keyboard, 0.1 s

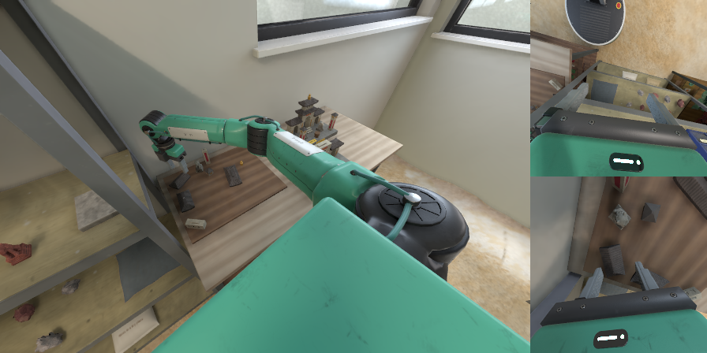R -364 534 525, 1 100 0, 93 -1 -37, 60. L -381 257 -66, 0 100 0, -75 0 -66, 110. Base. Head -41 48. Camera 1478, 0 75 67, 100 0 0

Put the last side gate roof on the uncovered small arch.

R> a5 f11 s1
